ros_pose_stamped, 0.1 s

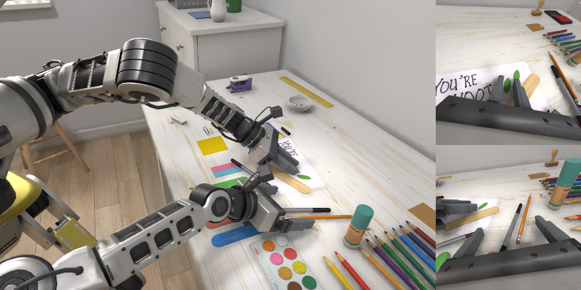R 574 285 20, 59 67 -45, 78 -62 9, 110. L 554 426 17, 80 14 -58, 17 -99 0, 21. Camera 607 -163 488, -34 74 -58, 91 41 -1
right_pose: {position: {x: 0.5737, y: 0.2851, z: 0.0199}, orientation: {x: -0.757, y: -0.390, z: -0.489, w: 0.191}}
right_gripper: {position: 0.1099}
left_pose: {position: {x: 0.5537, y: 0.4260, z: 0.0175}, orientation: {x: -0.886, y: -0.076, z: -0.456, w: 0.038}}
left_gripper: {position: 0.0210}

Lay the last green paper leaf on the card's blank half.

right_pose: {position: {x: 0.5743, y: 0.2844, z: 0.0171}, orientation: {x: -0.757, y: -0.393, z: -0.487, w: 0.185}}
right_gripper: {position: 0.1100}
left_pose: {position: {x: 0.5535, y: 0.4261, z: 0.0174}, orientation: {x: -0.886, y: -0.076, z: -0.456, w: 0.038}}
left_gripper: {position: 0.0212}
